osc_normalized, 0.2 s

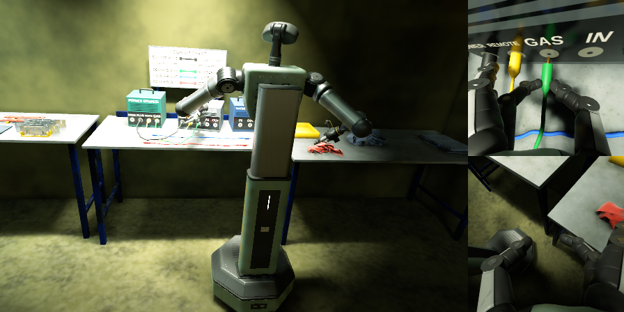R 237 -408 983, 54 48 -69, 67 -74 0, 43, tips 0 -31 144, 23 101 131, 0 30 146, -23 100 131. L 707 368 921, 65 12 -75, -16 -94 -30, 9, tips 0 14 144, 23 -77 146, 0 -13 146, -23 -87 141. Base. Camera -1516 415 1669, 90 -14 -41, -12 -99 7

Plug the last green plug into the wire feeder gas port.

[0.000, 0.000, 0.000, 0.000, 0.000, 0.000, 0.32, 0.000, 0.000, 0.000, 0.000, 0.000, 0.000, 0.000, 0.000, 0.000, 0.000, 0.000, 0.000, 0.024, -0.005, -0.001, 0.000, 0.000, 0.000, 1.00, 0.000, 0.000, 0.000, 0.000, 0.000, 0.000, 0.000, 0.000, 0.000, 0.000, 0.000, 0.000, 0.000, 0.000, 0.000]
